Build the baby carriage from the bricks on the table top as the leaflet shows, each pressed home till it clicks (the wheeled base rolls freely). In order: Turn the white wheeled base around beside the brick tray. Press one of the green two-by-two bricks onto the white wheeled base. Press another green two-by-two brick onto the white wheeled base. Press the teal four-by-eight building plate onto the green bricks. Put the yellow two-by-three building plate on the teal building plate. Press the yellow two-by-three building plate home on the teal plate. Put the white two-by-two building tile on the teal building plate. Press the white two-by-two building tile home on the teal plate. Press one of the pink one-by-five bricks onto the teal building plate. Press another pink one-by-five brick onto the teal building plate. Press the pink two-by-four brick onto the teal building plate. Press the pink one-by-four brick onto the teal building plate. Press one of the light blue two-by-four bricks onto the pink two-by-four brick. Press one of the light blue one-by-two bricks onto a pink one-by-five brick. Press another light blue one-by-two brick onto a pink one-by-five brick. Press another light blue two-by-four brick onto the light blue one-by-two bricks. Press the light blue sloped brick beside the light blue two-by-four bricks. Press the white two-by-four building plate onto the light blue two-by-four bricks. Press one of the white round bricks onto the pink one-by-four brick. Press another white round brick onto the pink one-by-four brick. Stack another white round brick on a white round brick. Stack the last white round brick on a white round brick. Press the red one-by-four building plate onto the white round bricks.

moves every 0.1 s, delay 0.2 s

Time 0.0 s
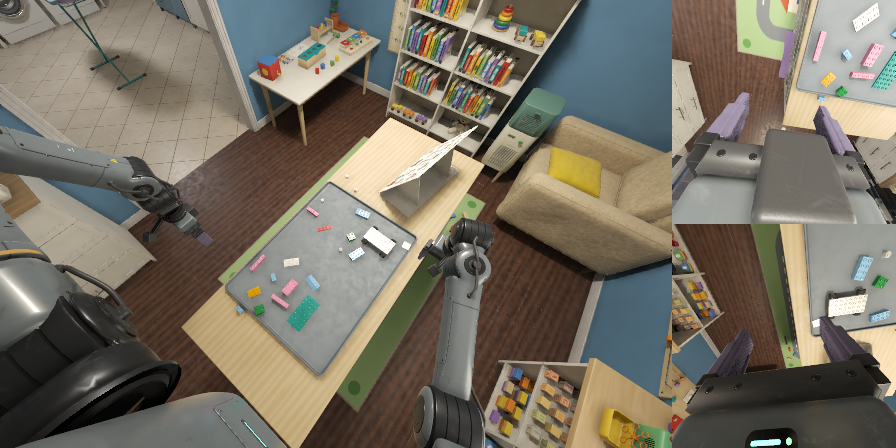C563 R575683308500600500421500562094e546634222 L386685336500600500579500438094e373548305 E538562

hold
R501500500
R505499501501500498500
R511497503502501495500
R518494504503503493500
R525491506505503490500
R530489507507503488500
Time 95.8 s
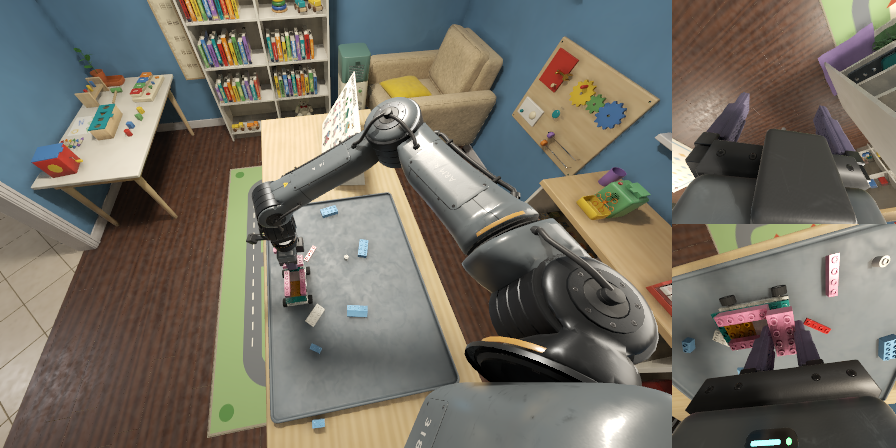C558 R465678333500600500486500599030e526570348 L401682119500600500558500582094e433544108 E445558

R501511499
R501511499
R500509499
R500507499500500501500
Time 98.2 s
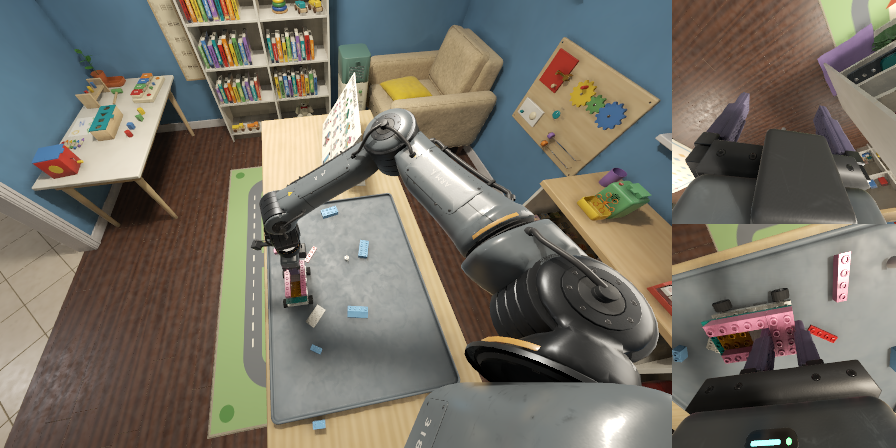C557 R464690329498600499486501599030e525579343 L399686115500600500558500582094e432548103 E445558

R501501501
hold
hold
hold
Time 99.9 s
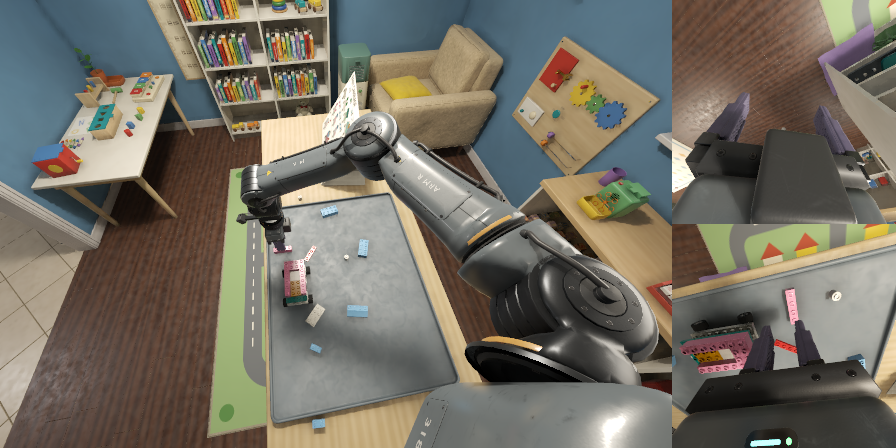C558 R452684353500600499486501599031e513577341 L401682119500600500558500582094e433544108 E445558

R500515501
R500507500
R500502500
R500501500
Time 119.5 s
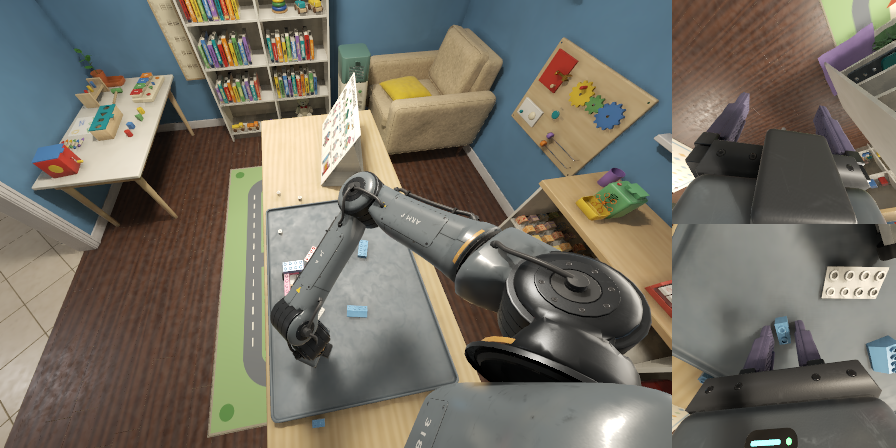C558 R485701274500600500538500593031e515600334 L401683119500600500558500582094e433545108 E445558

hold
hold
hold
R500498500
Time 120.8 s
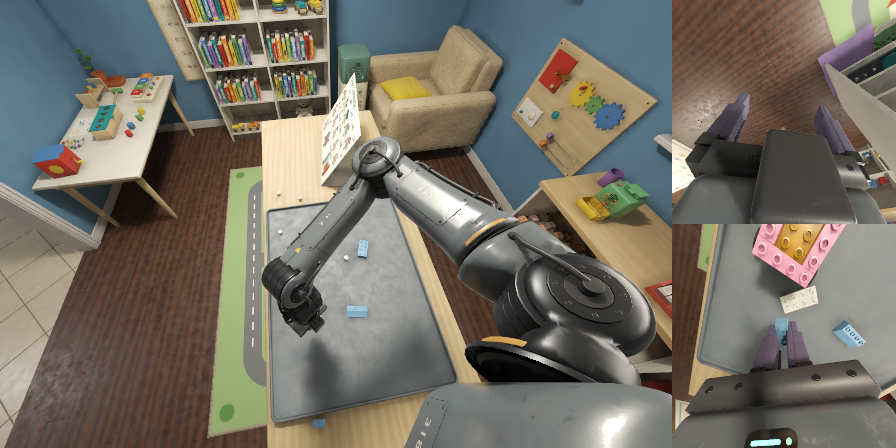C558 R479680296500600500575500566014e526580347 L401683119500600500558500582094e433546107 E445558

R489493547500530500500
R490498538500523500500
R494500524500515500500
R497500511500507500500
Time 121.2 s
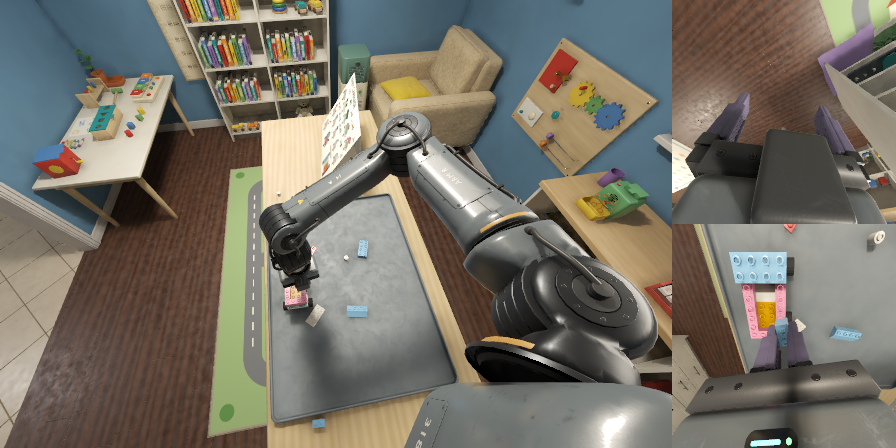C558 R474674318500600500597500523014e534577350 L401683119500600500558500582094e433546107 E445558

R499500504501502500500
hold
R500500500500500500500
hold
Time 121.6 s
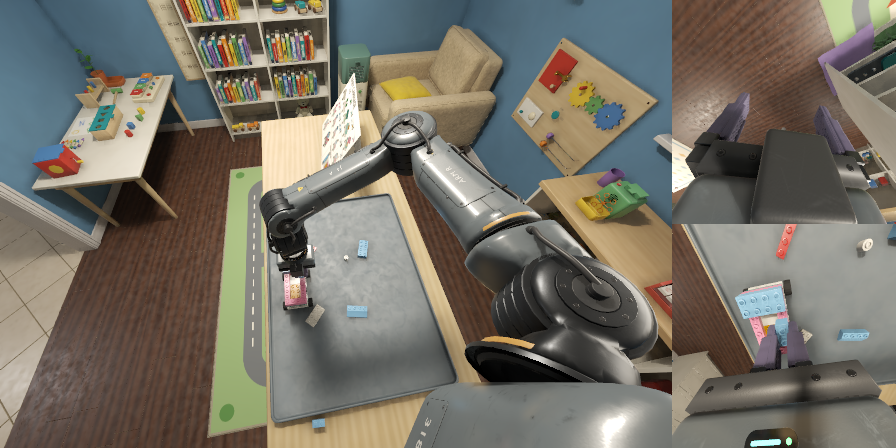C558 R473674323500600500599500513014e534577350 L401683119500600500558500582094e433546107 E445558

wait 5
R499505500
R499511500
R499514499
R499514500
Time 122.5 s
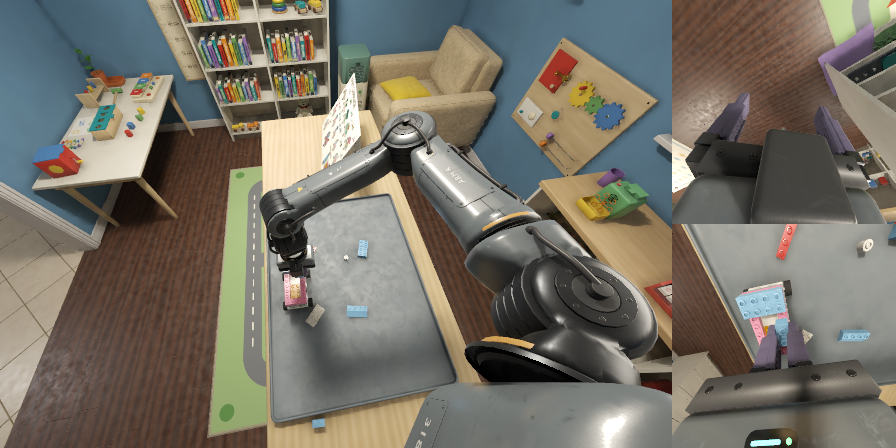C558 R473675323500600500599500513014e534578350 L401683119500600500558500582094e433546107 E445558

R500511501
R500508501
R500505501
R500504501
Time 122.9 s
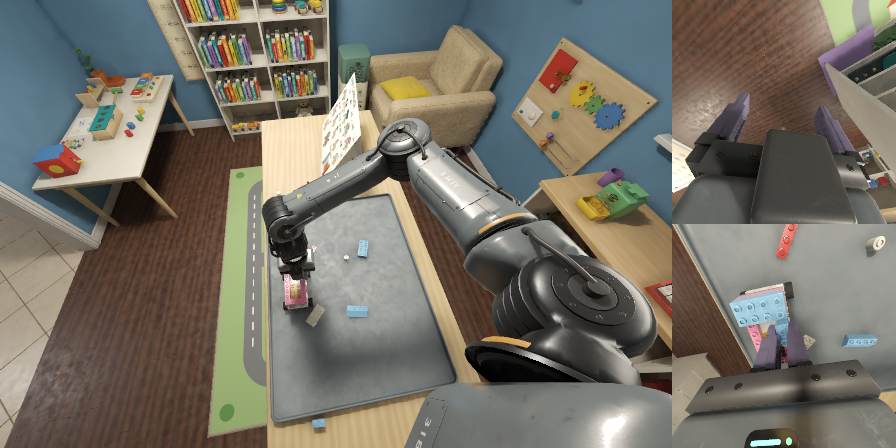C558 R472680323500600500599500513014e533581349 L401683119500600500558500582094e433546107 E445558

R500503500
R501503499
hold
hold
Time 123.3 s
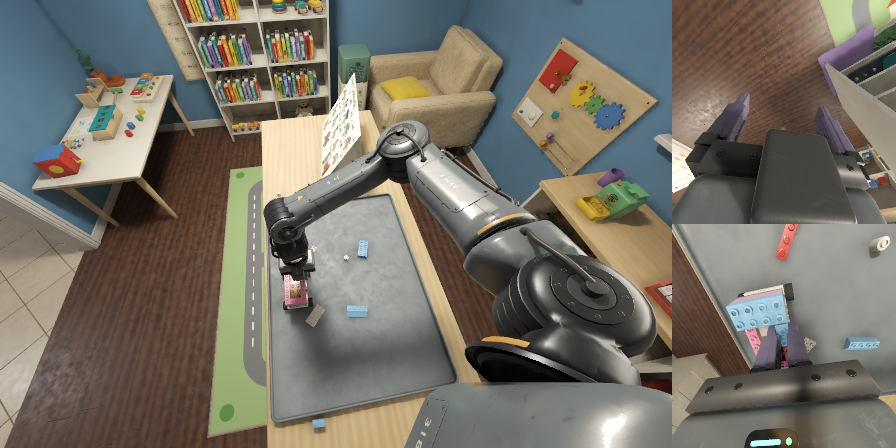C558 R472682323500600500599500513014e533582349 L401683119500600500558500582094e433546107 E445558

hold
R501505500
R502508499
hold
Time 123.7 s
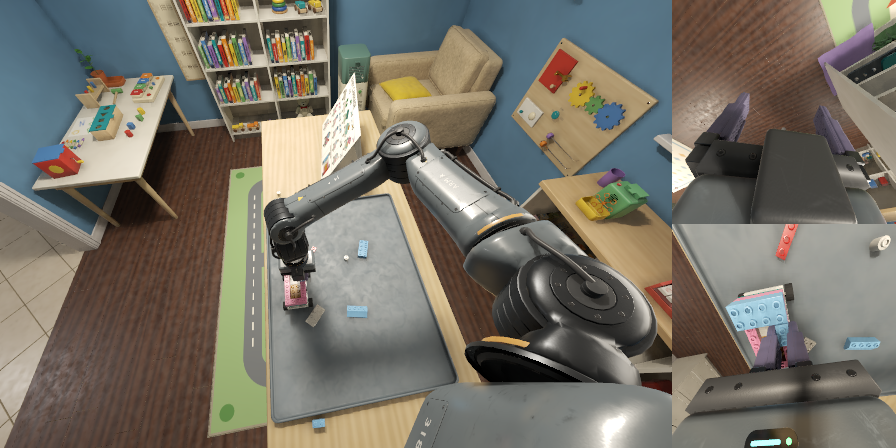C558 R472682323500600500599500513014e533582349 L401683119500600500558500582094e433546107 E445558

hold
hold
hold
R501503499500500499510
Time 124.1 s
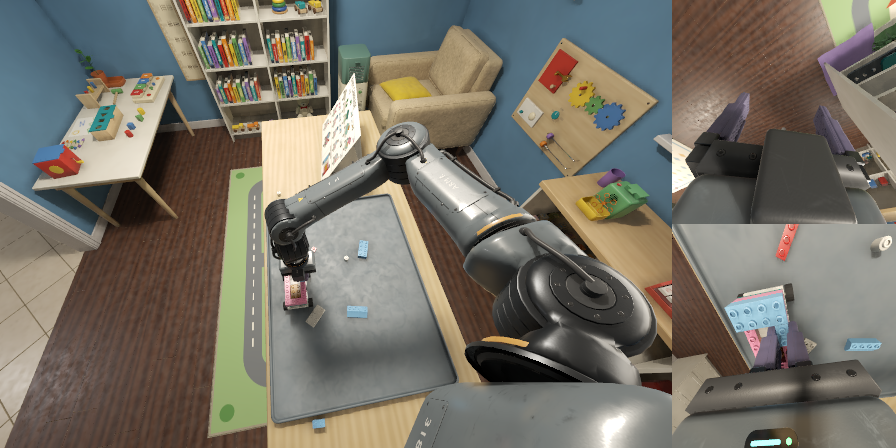C558 R472683323500600500599500513014e533582349 L401683119500600500558500582094e433546107 E445558

R500502500500500500506
R500501500
hold
hold
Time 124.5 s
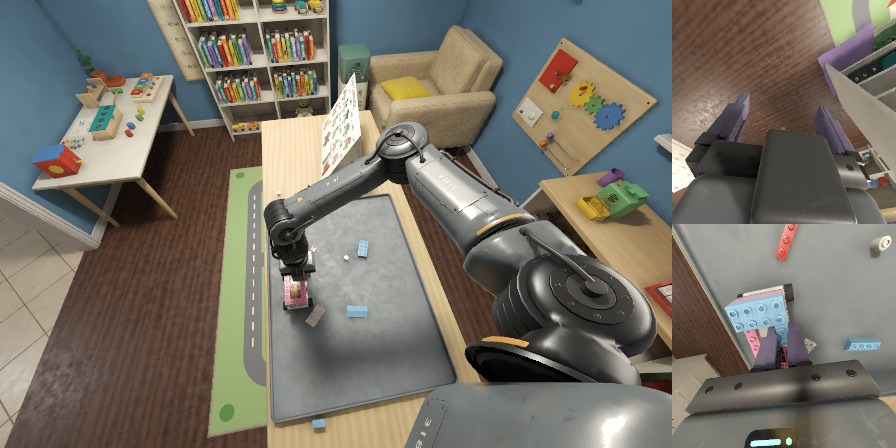C558 R472683323500600500599500513020e533582349 L401683119500600500558500582094e433546107 E445558

hold
hold
hold
hold
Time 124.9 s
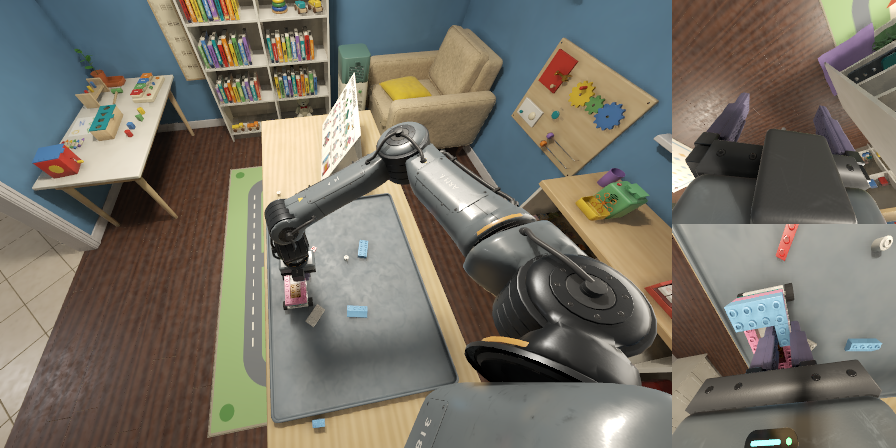C558 R472683323500600500599500513020e533582349 L401683119500600500558500582094e433546107 E445558

R500496500
R500491500500500500527
R500484498500498500500
R501481495500494500500
R502486486500486500500e497489501
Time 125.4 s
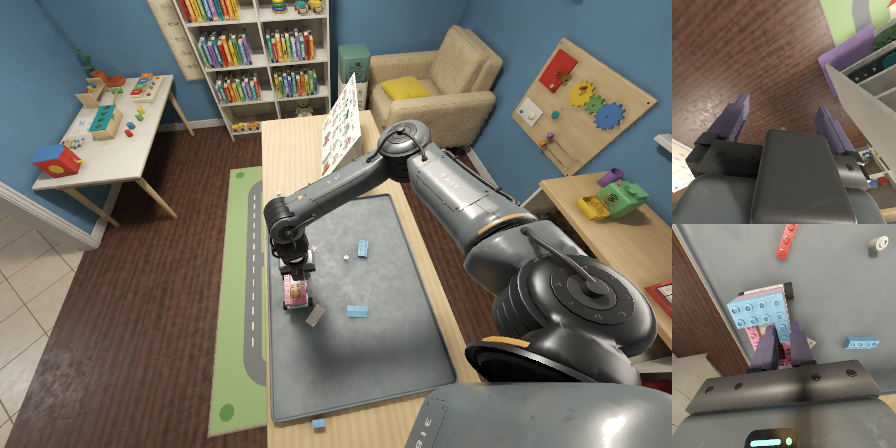C558 R473679323500600500599500514020e534580350 L401683119500600500558500582094e433546107 E445558

R504494476500477499500
R505498468500469499500
R506500463500465500500
R506500461500463500500
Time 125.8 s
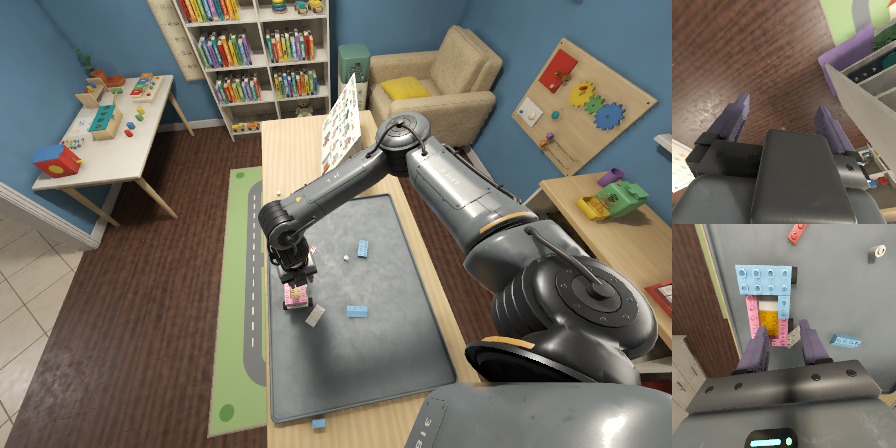C558 R474675313500600500589500546047e530577349 L401683119500600500558500582094e433545107 E445558

R506500461500462500500
R506500461500462500500e478500490
R507500461499463500500e476497488
R506500461499463500500e475499486
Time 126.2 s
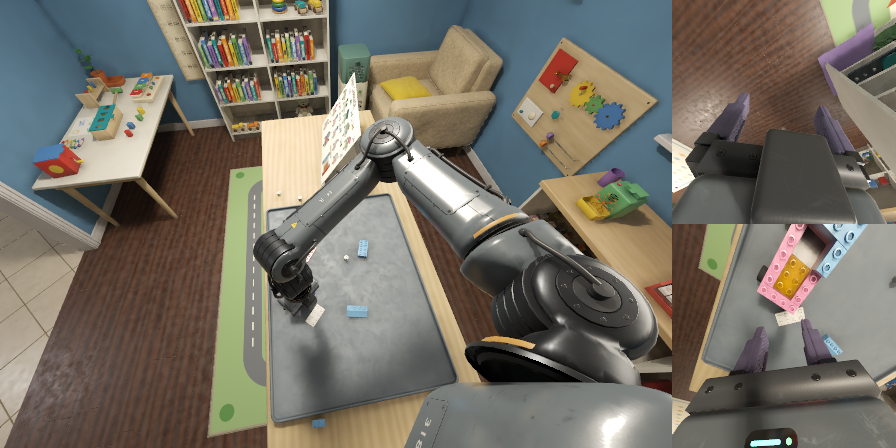C558 R477675296500600501549500587047e522578345 L401683119500600500558500582094e433545108 E445558

R506500461500463500500e470496482
R507501461500463499500e466490479
R506500461500462500500e467491477
R506500461500463500500
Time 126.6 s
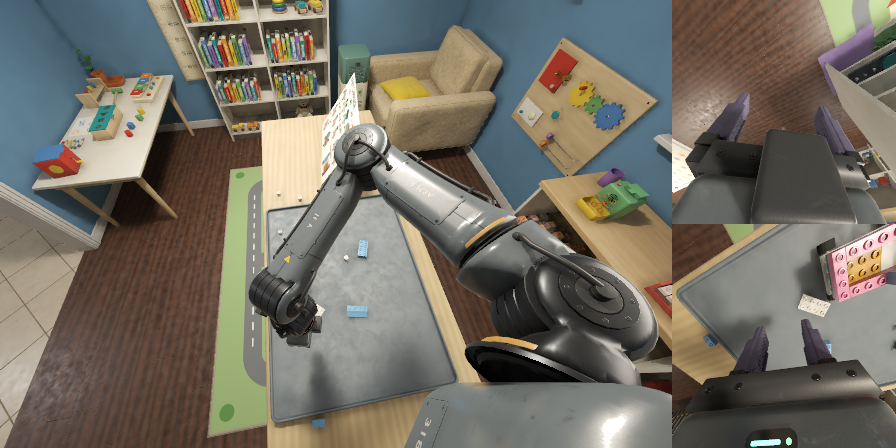C558 R480675278500600500493500600047e509575338 L401683119500600500558500582094e433546107 E445558

R507500461500463500500
R507503461500462500500
R506506462500463500500
R506514461500463499500
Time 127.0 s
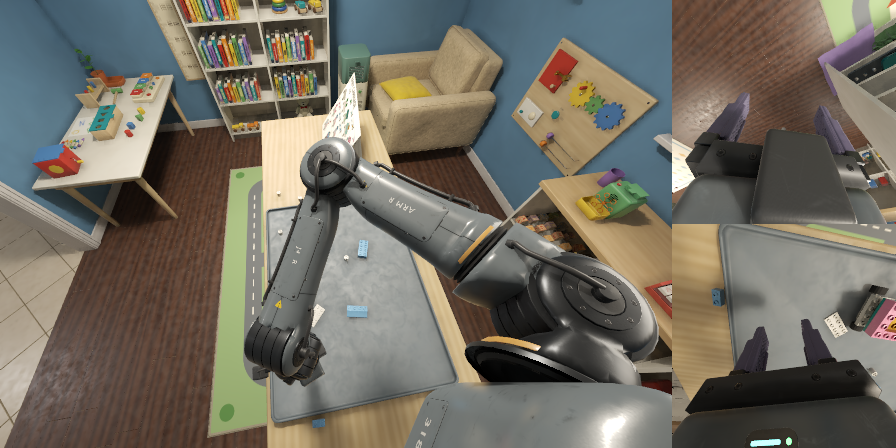C558 R483676261499600501439499579047e495576326 L401683119500600500558500582094e433546107 E445558

R506522461500462499500
R507528461499462500500
R506531461499464500500e486526462
R506529466500468500500
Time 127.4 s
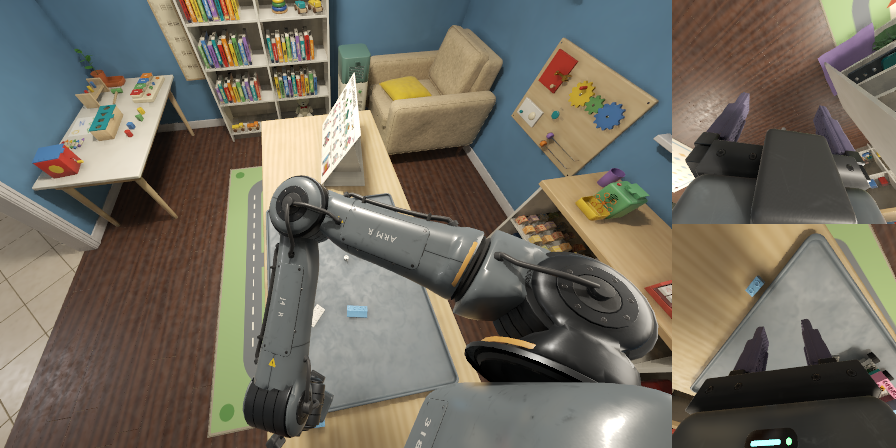C558 R485685243500600500405500532047e485582309 L401683119500600500558500582094e433546107 E445558

R505524472500473500500e495522472
R503515482500482500500e501520485
R501507492500491500500e503513495
R500502497
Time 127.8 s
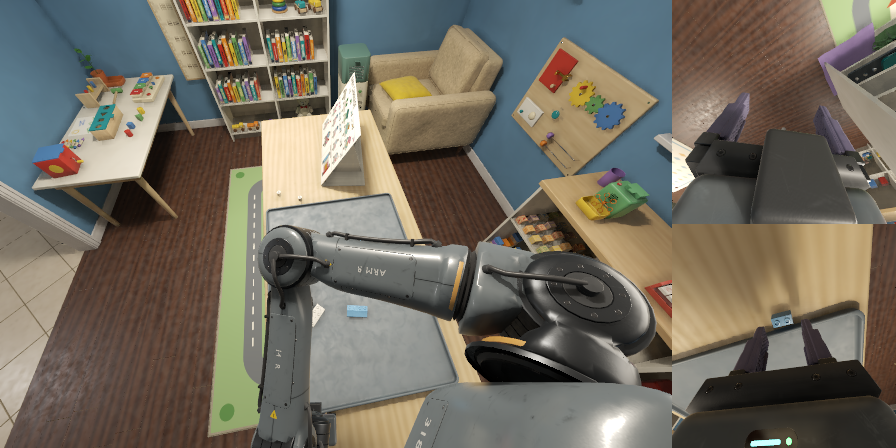C558 R487695231500600501400500492047e483593296 L401683119500600500558500582094e433545108 E445558

hold
hold
hold
hold
hold
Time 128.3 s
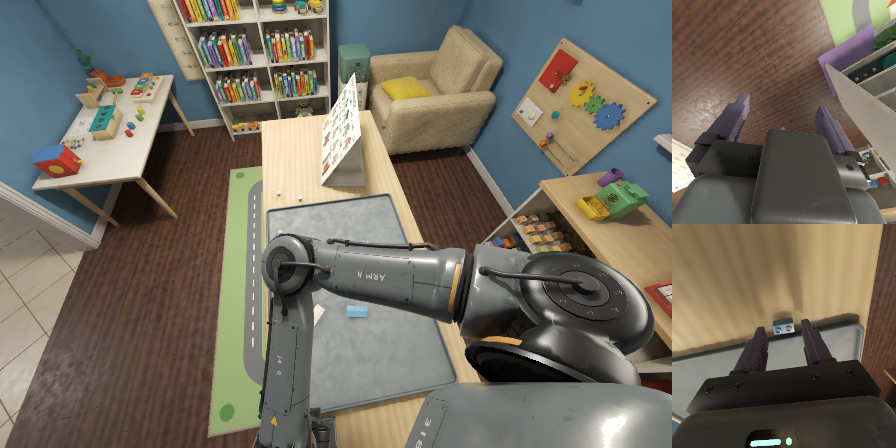C558 R487696230500600500401500490047e483594296 L401683119500600500558500582094e433546107 E445558

hold
R501506500
R501512500
R501515499e507516502
R500515500499500500460e511522505
R501511500500500500460e508515504
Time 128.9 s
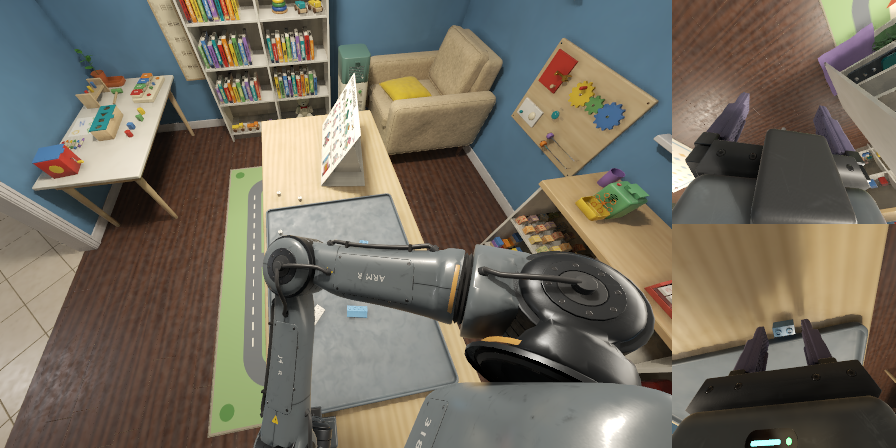C558 R487699230500600500401500490047e484598296 L401683119500600500558500582094e433546107 E445558

R500505501500500500460
R499502499
R500501500500500500464
hold
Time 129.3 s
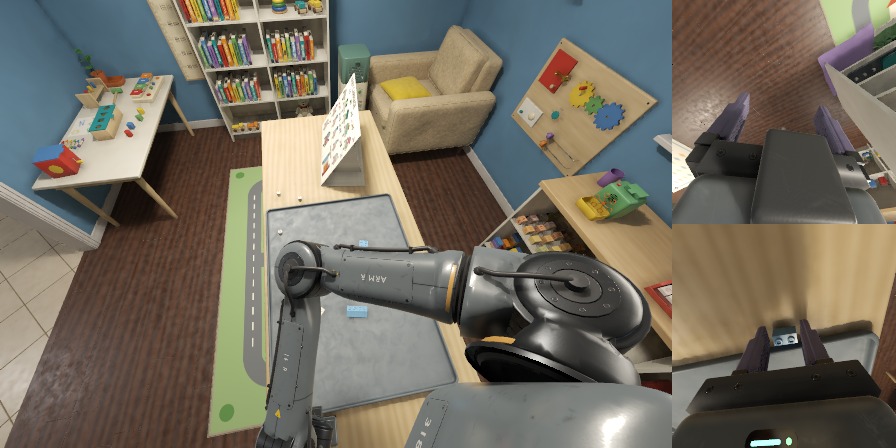C558 R487703230500600500401500490031e486602297 L401683119500600500558500582094e433546107 E445558

hold
hold
R500496500
R500491501500501500500
R499483504500503500500
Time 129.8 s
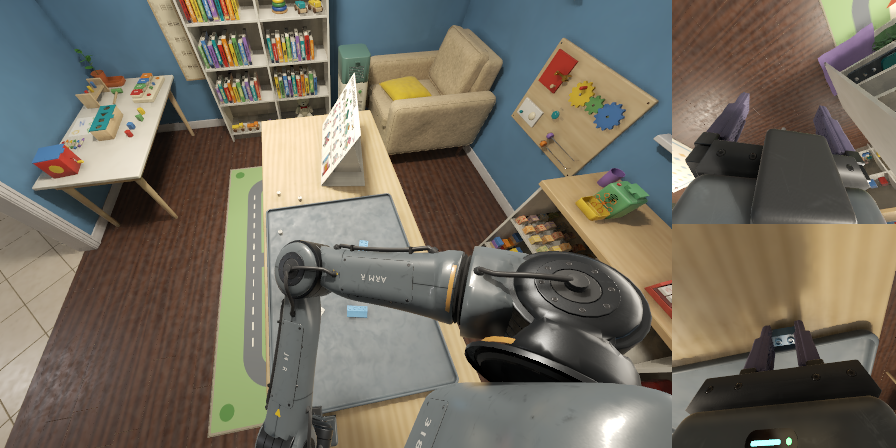C558 R488703230500600500401500490030e486602297 L401683119500600500558500582094e433546107 E445558

R498479511500506500500
R494484527500514500500
R491493544500523500500
R489498557500530500500
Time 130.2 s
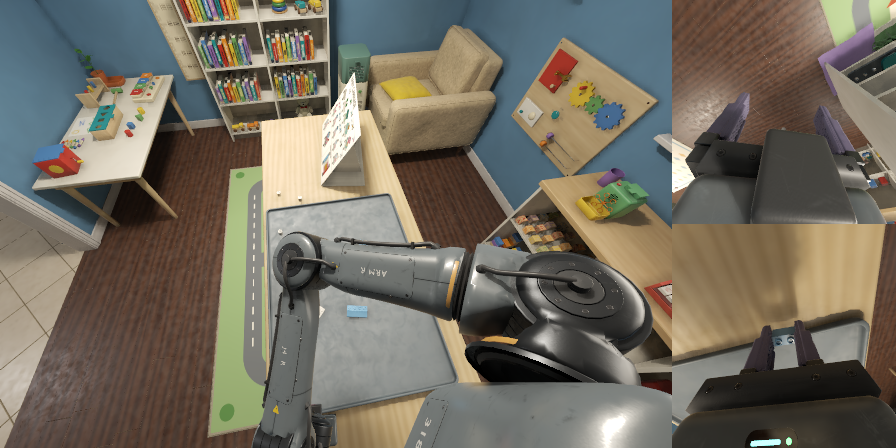C558 R487696234500600500400500498030e487597304 L401683119500600500558500582094e433546107 E445558

R487501562500534500500
R488507558500532500500
R490512549500527500500
R494512532500518500500
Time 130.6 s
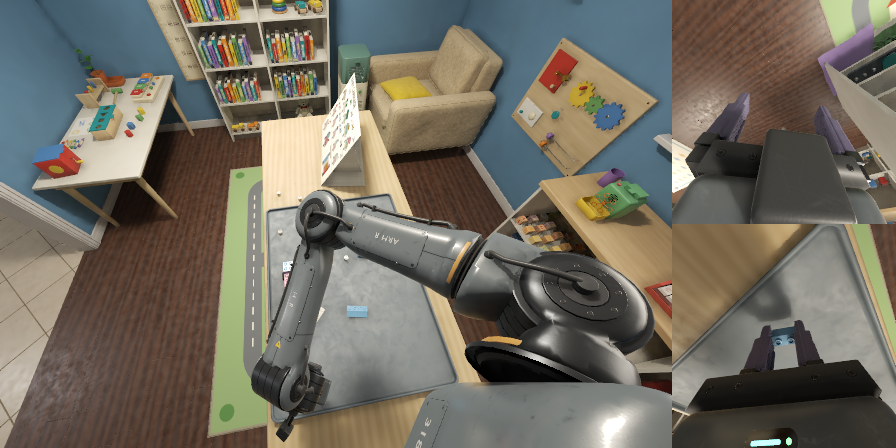C558 R482695259500600500410500543030e500594325 L401683119500600500558500582094e433546107 E445558

R497509516500509500500
R498507505
R499506501
R500505500
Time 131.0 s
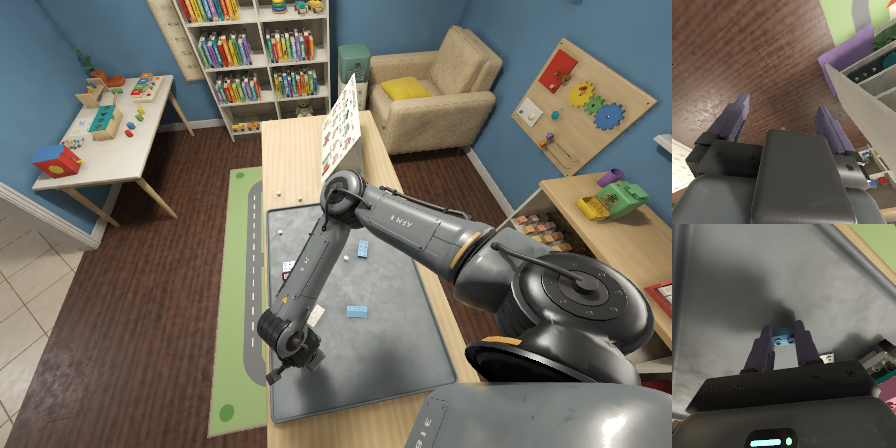C558 R479700271500600500422500563030e506595330 L401683119500600500558500582094e433546107 E445558

R500504500
hold
hold
R500500500500500500510
